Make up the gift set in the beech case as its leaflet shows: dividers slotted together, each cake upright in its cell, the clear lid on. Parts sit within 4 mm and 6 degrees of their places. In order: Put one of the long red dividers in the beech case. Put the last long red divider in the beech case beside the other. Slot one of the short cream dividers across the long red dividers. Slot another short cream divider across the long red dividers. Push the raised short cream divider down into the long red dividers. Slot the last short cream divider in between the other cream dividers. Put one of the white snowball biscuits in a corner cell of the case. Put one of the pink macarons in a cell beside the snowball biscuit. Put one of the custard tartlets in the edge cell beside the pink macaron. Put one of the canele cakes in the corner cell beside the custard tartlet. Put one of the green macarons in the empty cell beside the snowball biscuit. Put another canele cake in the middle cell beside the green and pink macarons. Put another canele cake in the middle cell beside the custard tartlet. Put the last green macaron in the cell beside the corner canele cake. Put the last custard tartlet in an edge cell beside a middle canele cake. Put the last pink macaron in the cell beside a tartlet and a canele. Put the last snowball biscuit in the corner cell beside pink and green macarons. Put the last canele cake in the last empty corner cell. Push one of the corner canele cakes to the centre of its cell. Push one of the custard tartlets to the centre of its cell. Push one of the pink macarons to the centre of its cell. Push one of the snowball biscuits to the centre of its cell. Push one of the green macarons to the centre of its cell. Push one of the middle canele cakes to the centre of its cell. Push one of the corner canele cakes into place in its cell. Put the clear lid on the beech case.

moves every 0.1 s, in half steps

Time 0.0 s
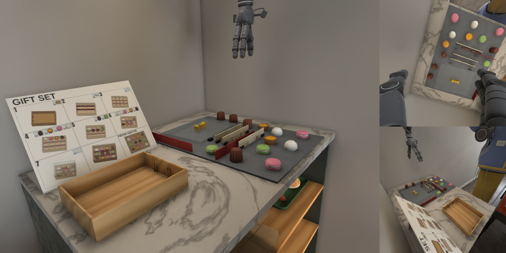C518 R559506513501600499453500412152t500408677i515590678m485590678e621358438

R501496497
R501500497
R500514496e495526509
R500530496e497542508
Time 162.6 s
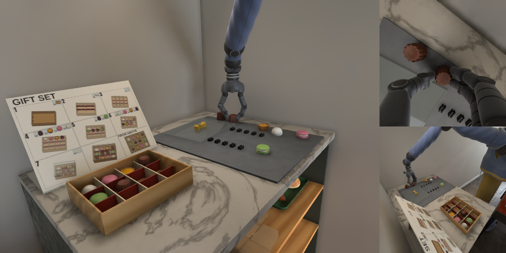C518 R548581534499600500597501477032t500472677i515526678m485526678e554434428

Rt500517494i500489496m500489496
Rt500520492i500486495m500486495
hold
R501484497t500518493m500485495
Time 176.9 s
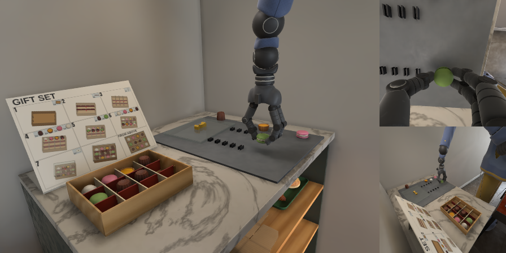C518 R558574440500600500573500431033t500472676i515528678m485527678e583386399

R485470492
R457460481
R426462472
R400472465
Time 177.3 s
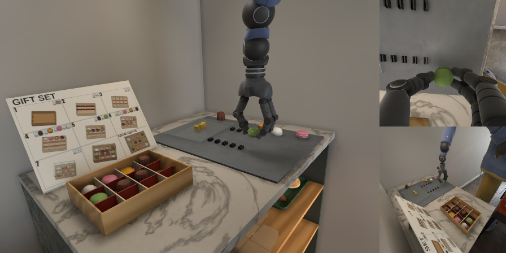C518 R547567436500600500573500431033t500472676i515528678m485527678e581381396

R387486460
R383494458
R385498457501502502500
R383498458e454526529
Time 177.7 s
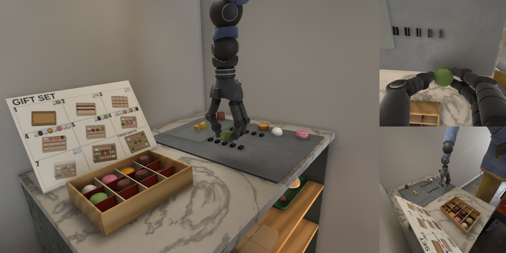C518 R522566428500600500572500431033t500472676i515528678m485527678e571382398

R382496456e451530531
R385496457
R385498457
R385500457
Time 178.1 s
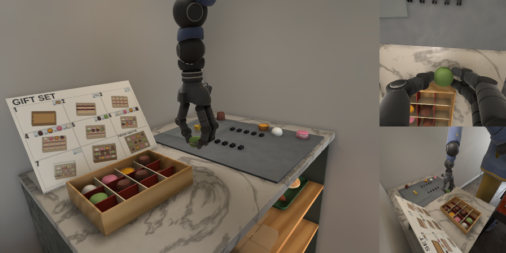C518 R497566419500600500572500431033t500472676i515528678m485527678e560386404

R386500458500502500500
R391504460
R404512463
R431514474
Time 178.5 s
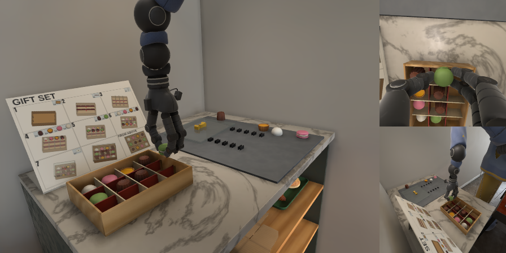C518 R475568412501600500572500430033t500472676i515528678m485527678e546394410

R458512483499500503500
R484506490
hold
hold
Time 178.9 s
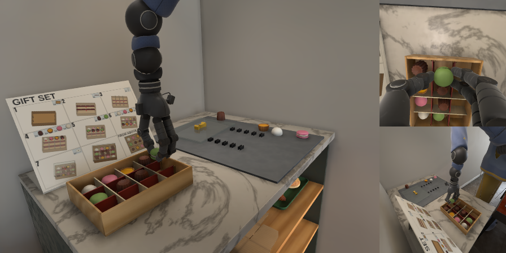C518 R472570410500600500572500430033t500472676i515528678m485527678e543398412

hold
hold
hold
R503498501
hold
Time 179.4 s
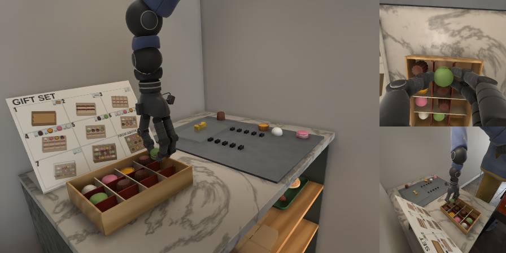C518 R472570411500600500572500430033t500472676i515528678m485527678e543398412

R504496500
hold
hold
hold
R503510496
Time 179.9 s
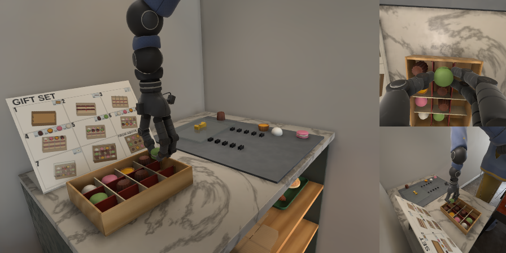C518 R472570411500600500572500430033t500472676i515528678m485527678e543398412

R502522495
R503528496
R503524496
R503512496
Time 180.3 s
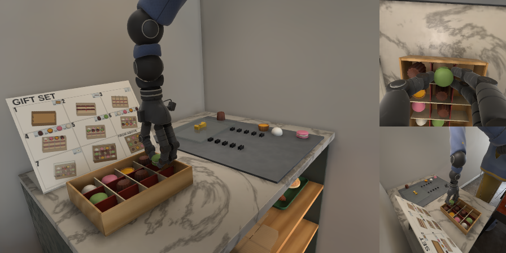C518 R472575410500600500572500430033t500472676i515528678m485527678e541402414

hold
hold
hold
Rt500514496i500489497m500489497
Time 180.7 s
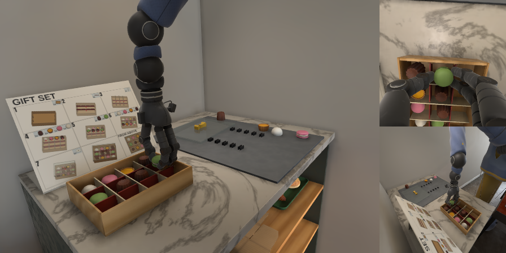C518 R472576410500600500572500430033t500472676i515528678m485527678e541402414

R502496499t500505499i500496499m500496499
Rt500499500i500501500m500501500
R502494499t500498500i500502500m500502500
Rt500497500i500503500m500503500
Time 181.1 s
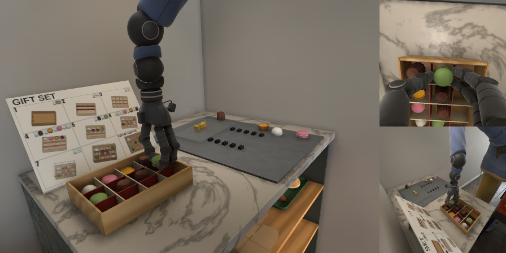C518 R472576410500600500572500430037t500469677i515530678m485529678e541402414

R502492499t500496500i500504500m500504500
R502482499t500488500i500512500m500513500
R504470500t500485500i500515500m500516500
R512458505t500488500
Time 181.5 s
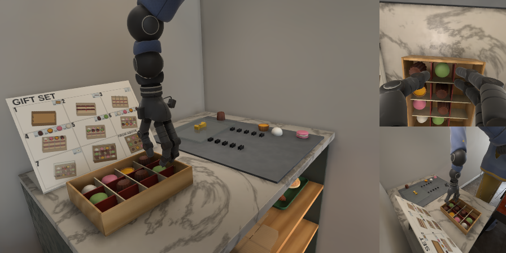C518 R472572411500600500572500430062t500457677i515541678m485541678e542400413

R522454514500502500500
R546468535500508500500
R570488557500512500500
R586498574500518500500
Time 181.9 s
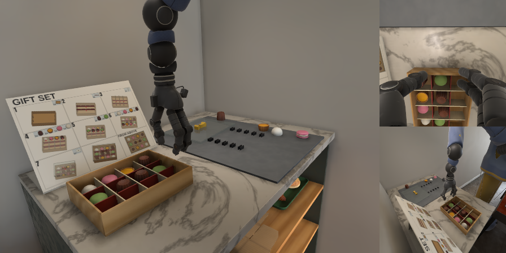C518 R483567420500600500567500426070t500453677i515546678m485546678e550393409

R595500580500522500500
R598498581500526500500
R600498580500528500500
R598498581500530500500
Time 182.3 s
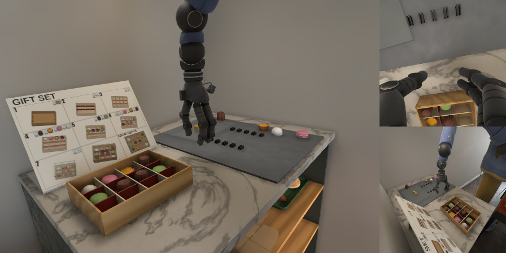C518 R504567437500600500551500414070t500453677i515546678m485546678e561390406

R595498580500530500500
R596498582502532499500
R595500580502534499500
R597500579501534497500
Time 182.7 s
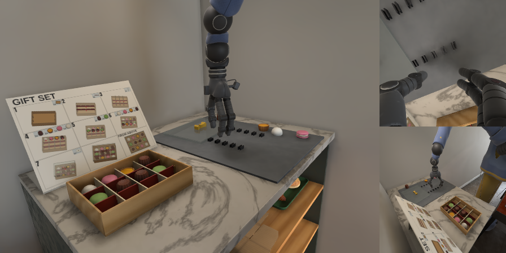C518 R524568455500600499529500404070t500453677i515546678m485546678e570390405

R597498579502534499500e537526511
R596498582502532499500e540530514
R595498580502532499500
R595498580502532499500
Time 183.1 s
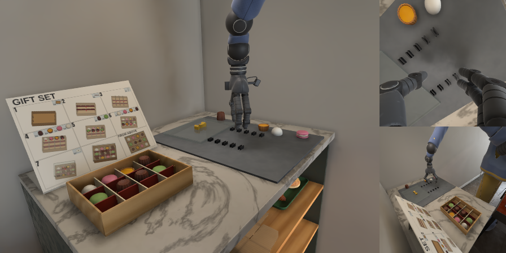C518 R545568472500600499505500400070t500453677i515546678m485546678e580394406

R595498578500530500500
R595498580502528499500
R595498578502524499500
R588500575501520497500
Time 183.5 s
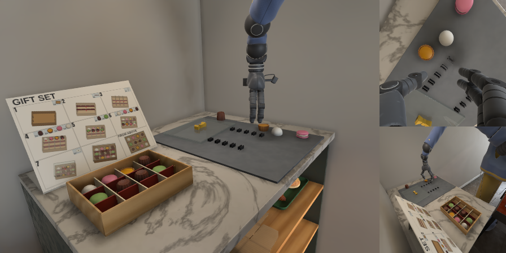C518 R566568489499600499485499401070t500453677i515546678m485546678e587401409

R581498569501518497500
R559498551502512499500
R537496531502506499500
R516496510
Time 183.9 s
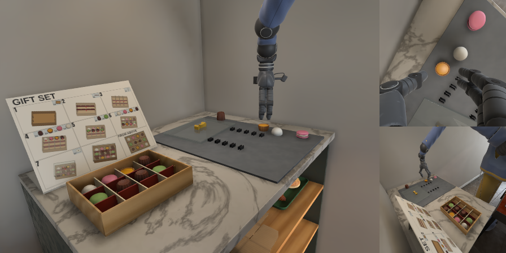C518 R577569499499600499478499403070t500453677i515546678m485546678e589406411

R504496503504502498500
hold
hold
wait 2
R496496496
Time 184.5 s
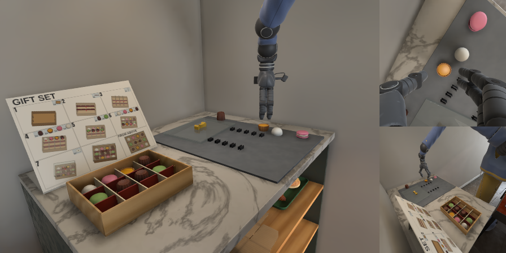C518 R577569500500600500477500403070t500453677i515546678m485546678e589406411

hold
R496496496
hold
hold
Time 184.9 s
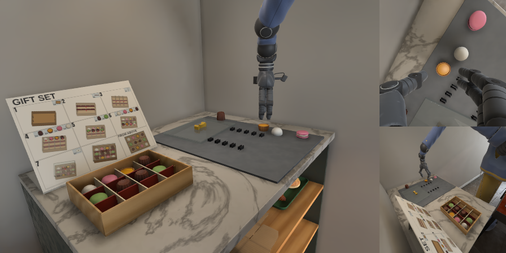C518 R577569499500600500477500403070t500453677i515546678m485546678e589406411

hold
R499506498500506500500t500505500i500495500m500495500
R499518498500512500500
R497526499500516500500t500505500i500495500m500495500
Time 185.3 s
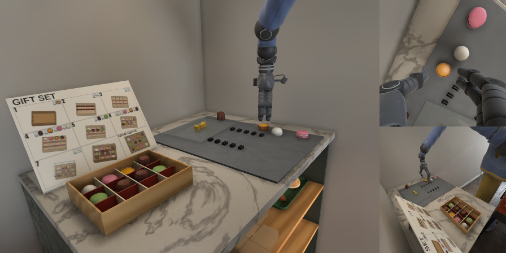C518 R577571499500600500471500404062t500457677i515542678m485542678e590408412

R497530499500518500500t500502500i500499500m500498500
R497536499500512500500t500507499i500495499m500494499
R498540496t500503500i500498500m500498500
R498534496t500507499i500494500m500494499
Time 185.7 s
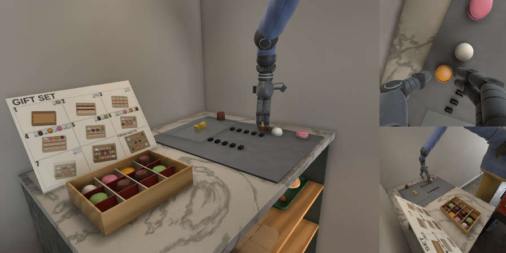C518 R577580500500600499465499406054t500462676i515539678m485538678e591414415

R499526498t500498500i500500501m500501500
R499514498
Ri500502500
hold
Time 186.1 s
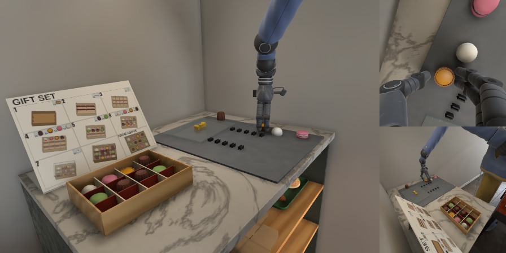C518 R577583500500600500465500406056t500460676i515538678m485539678e591417416

R498496496
Rt500504500i500496500m500496500
Rt500511500i500488500m500489500
Rt500501500i500499500m500500501
Rt500503500i500497500m500497500
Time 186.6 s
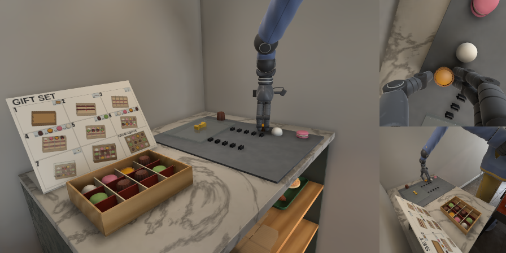C518 R577583500500600500465500406043t500467676i515532678m485532678e591417416

Rt500502500i500497500m500497500
hold
Rt500504500i500495500m500495500
Rt500501500i500499500m500499500
Rt500503499i500498499m500498499
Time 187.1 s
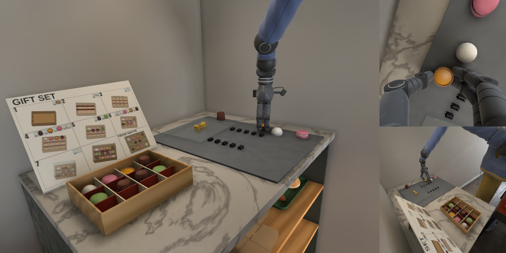C518 R577583500500600500465500406040t500468676i515530678m485531678e591417416

Rt500504499i500497499m500497499
Rt500505499i500496499m500496499
Rt500505499
hold
R499494498
hold
R498492496
R498488496
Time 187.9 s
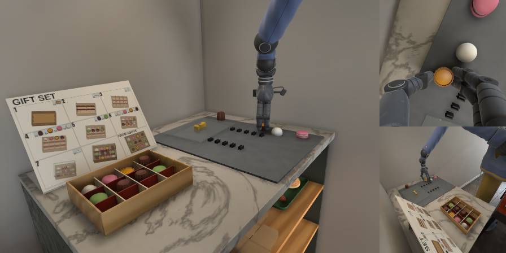C518 R577583500500600500465500406039t500468676i515530678m485530678e591417416

R499470498
R499454498
R498452496
R498462496
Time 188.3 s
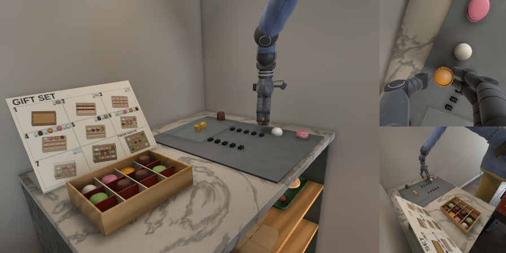C518 R577575500500600500465500406039t500468676i515530678m485530678e591412413

R499478498
hold
hold
hold
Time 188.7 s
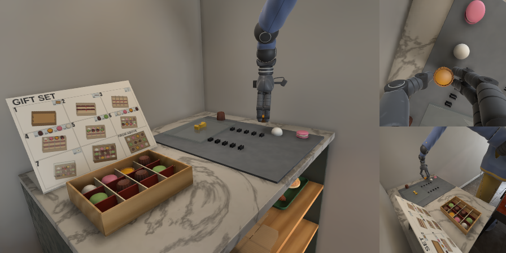C518 R577573500500600500465500406039t500468676i515530678m485530678e591410413

R494480492
R487464482e499490494
R465456457500502500500e500476487
R441460435e496468482
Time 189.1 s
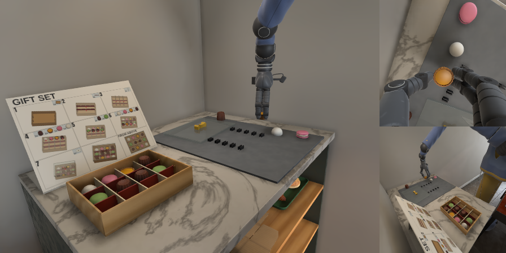C518 R573568496500600500465500407039t500468676i515530678m485530678e592405409

R423472416500504500500e492468484
R412486408500506500500e493478490
R409494402498508501500
R409498402498510501500
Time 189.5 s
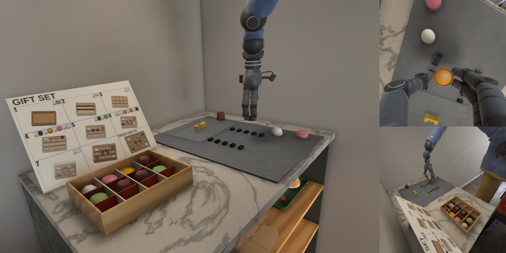C518 R556564477500600501461501408039t500468676i515530678m485530678e592397404

R411498401497510499500
R411498401498510501500
R411498401498510501500
R409498402498510501500
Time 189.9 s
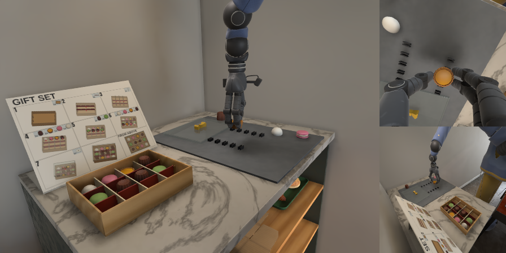C518 R537564457500600501454501411039t500468676i515530678m485530678e590394403

R410498404498512501500
R410498404498512501500e478518518
R412498403498510501500
R413498400498510501500
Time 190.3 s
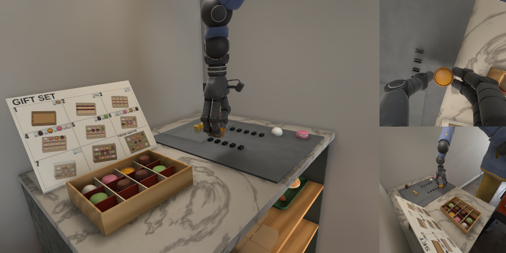C518 R518564437500600500447501415039t500468676i515530678m485530678e586395405

R411496401498512501500
R411498401498512501500
R411498401498512501500
R411498401498510501500
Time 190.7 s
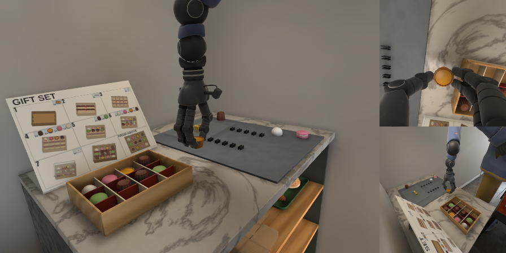C518 R499564416500600500439500421039t500468676i515530678m485530678e576399410

R411498401498510501500
R414498402498510501500e430552539
R413498400498508501500e424560540
R415500404500508500500e417564539
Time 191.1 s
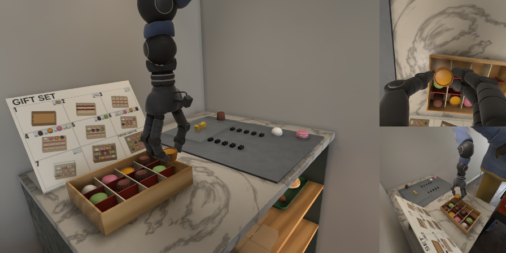C518 R480564396500600500434500425039t500468676i515530678m485530678e562408418

R418506407500508500500
R423512413498506501500
R444516436498504501500
R467514461
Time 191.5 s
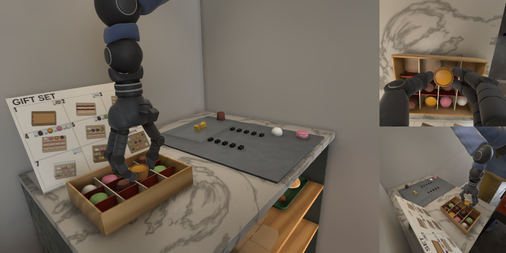C518 R464567379500600500430500428039t500468676i515530678m485530678e544423425

R488506481
R498498492
hold
hold
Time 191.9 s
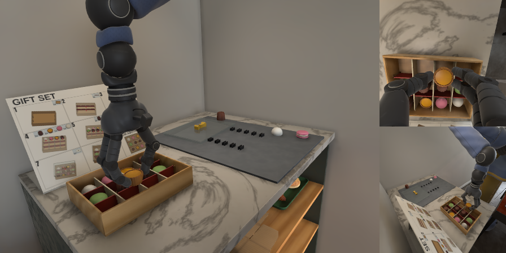C518 R462568377500600500430500428039t500468676i515530678m485530678e541426426

hold
R502498499
R504498500
R507498501
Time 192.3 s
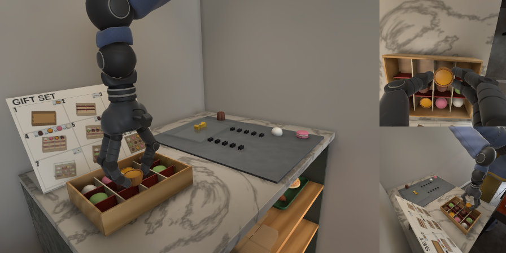C518 R462568377500600499430500428039t500468676i515530678m485530678e542426426

hold
hold
hold
R499512498
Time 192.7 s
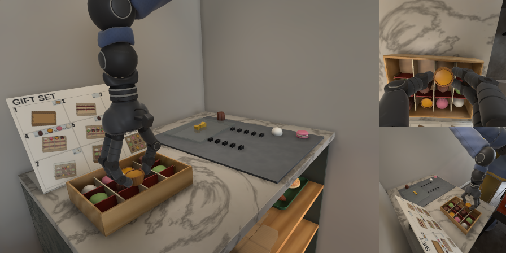C518 R463568377500600500430500428039t500468676i515530678m485530678e542425425

R499528498
R499534498502500499500
R501530497
R503518496
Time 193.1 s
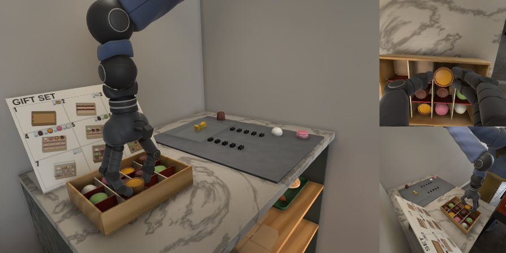C518 R462575377501600500430501428039t500468676i515530678m485530678e538430427

hold
hold
hold
hold
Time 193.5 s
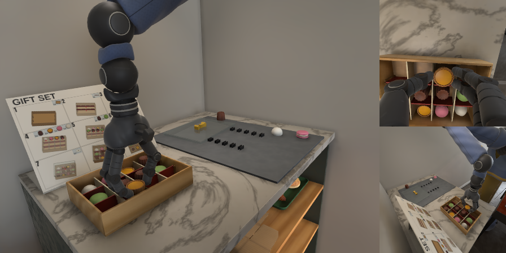C518 R462576377501600500430501428039t500468676i515530678m485530678e538430427

hold
hold
R501496497
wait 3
Rt500502500i500498500m500498500
Rt500499500i500499500m500499500
R501494497t500498500i500502500m500502500
Rt500497500i500503500m500503500
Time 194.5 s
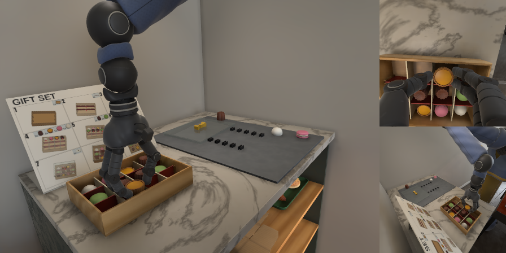C518 R462576377501600500430501428042t500466677i515531678m485531678e538431427

R504494498t500497500i500505500m500505500
R504492498t500493500i500509500m500508500
R502480499t500485500i500516500m500515500
R504468500t500485500i500516500m500515500
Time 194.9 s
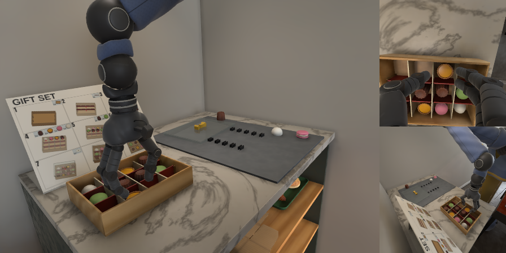C518 R462573377500600500430500428063t500456677i515542678m485542678e538429427

R513458505
R528456515t500495500
R557470534
R584488552
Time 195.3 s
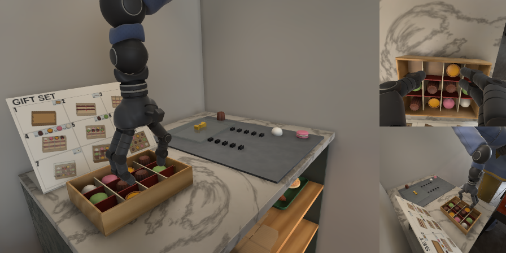C518 R470567382501600500430501428078t500449677i515550678m485550678e547419423

R604496565t500499500
R611498570
R611498570e596448464
R612498572500498500500
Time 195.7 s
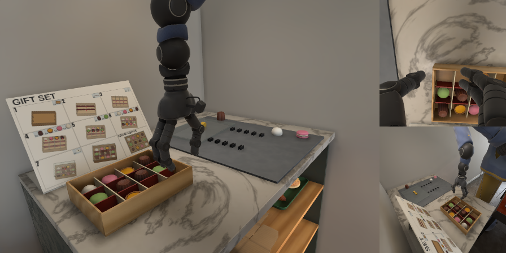C518 R493567397500600500430500428079t500448677i515550678m485550678e567405415

R613498571
R613498571
R611500570
R609500571
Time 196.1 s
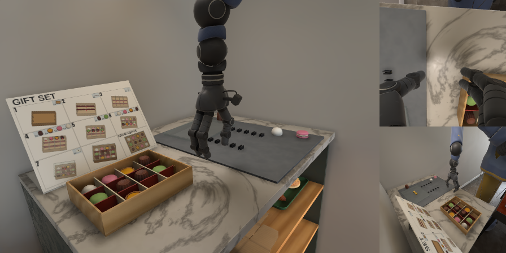C518 R517567412500600500431500428079t500448677i515550678m485550678e585396406

R611498570e567484469
R611498570
R610498568
R611498570
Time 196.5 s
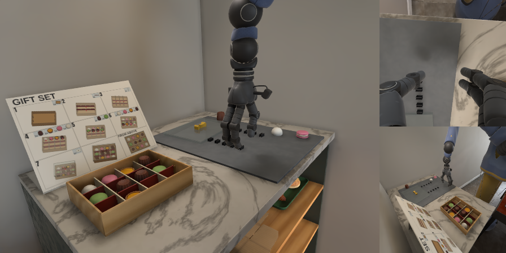C518 R541568427500600499431499428079t500448677i515550678m485550678e598392398

R609498571
R608498569
R608498569502498499500e539510488
R608500569e509502496
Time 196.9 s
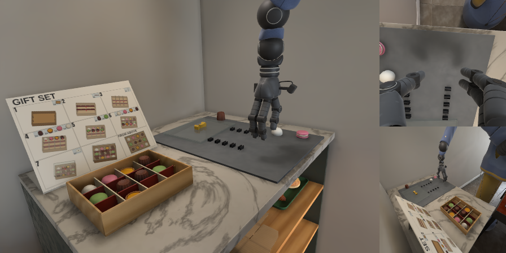C518 R564568443499600499432499427079t500448677i515550678m485550678e608392393

R608500569e447478511
R607498567e399470526
R605498568e384484537
R608498569e413508541
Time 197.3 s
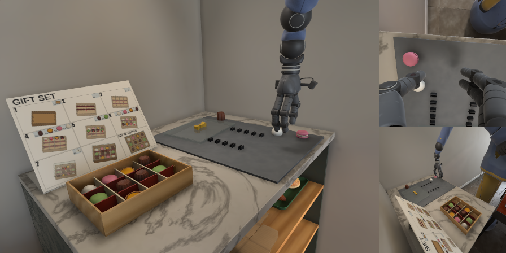C518 R588569458500600499432499427079t500448677i515550678m485550678e592386396

R607496567e472528534
R599498560e517538525
R575498543e523536520
R546498526e512528516
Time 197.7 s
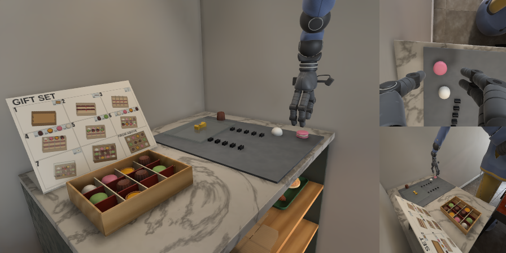C518 R607569469499600499431499427079t500448677i515550678m485550678e591391400

R517496512
hold
hold
R498498496
